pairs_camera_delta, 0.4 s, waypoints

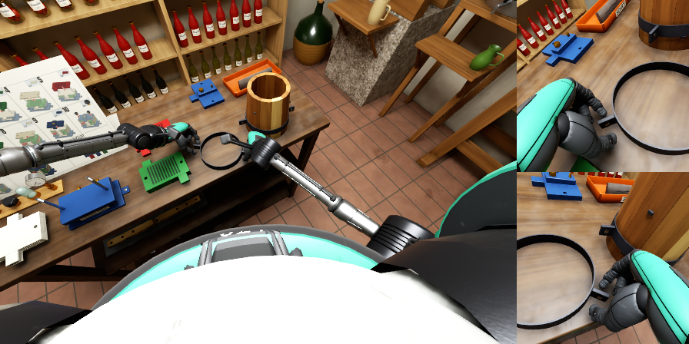R -43 -65 714, -33 39 86, 16 -87 46, 15, tips 15 26 124, 15 69 125, 6 43 74, -10 41 66, -22 39 59. L -222 -90 725, 33 48 82, -16 88 -45, 15, tips 15 -26 125, 15 -68 125, 6 -43 74, -10 -40 66, -21 -39 60. Base. Head -8 62. Camera 1459, 0 -47 -89

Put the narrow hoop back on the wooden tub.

R: position x=+0 y=+0 z=+0 rotation rx=-0.4 ry=+0.0 rz=+0.0 grip=-10 thumb thumb_x=+0 thumb_y=+7 thumb_z=+0 index index_x=+0 index_y=-7 index_z=+0 middle middle_x=+0 middle_y=+0 middle_z=+0 ring ring_x=+0 ring_y=+0 ring_z=+0 little little_x=+0 little_y=+0 little_z=+0 | L: position x=+0 y=+0 z=+0 rotation rx=-0.5 ry=+0.2 rz=+0.4 grip=-12 thumb thumb_x=+1 thumb_y=-10 thumb_z=+0 index index_x=+0 index_y=+7 index_z=+0 middle middle_x=+0 middle_y=+0 middle_z=+0 ring ring_x=+0 ring_y=+0 ring_z=+0 little little_x=+0 little_y=+0 little_z=+0 | base forward=+0 left=+0 turn_left=+0.0
